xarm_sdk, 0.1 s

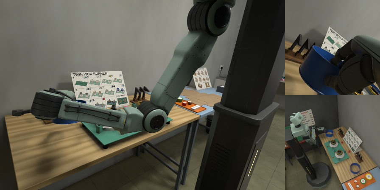R 438 399 183, 45 -27 -85, 74 -42 53, 3, tips 22 50 147, 29 74 149, 4 71 149, -13 48 80. Base. Camera -247 589 503, 70 -65 -30, -66 -75 10
arm.set_servo_cartesian([437.9, 399.0, 183.4, 148.2, 0.4, 60.0])
arm.set_gripper_position(25)
arm.move_thumb(22.1, 50.1, 146.8)
arm.move_index(29.3, 74.2, 149.2)
arm.move_middle(4.3, 70.9, 148.7)
arm.move_ring(-13.3, 47.9, 80.0)
base.move(0.0, 0.0, 0.0)

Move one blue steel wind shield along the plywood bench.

arm.set_servo_cartesian([434.3, 412.7, 144.8, 148.3, 0.2, 60.3])
arm.set_gripper_position(0)
arm.move_thumb(23.3, 62.6, 142.1)
arm.move_index(28.8, 68.2, 147.6)
arm.move_middle(4.7, 66.2, 146.4)
arm.move_ring(-13.3, 47.9, 80.1)
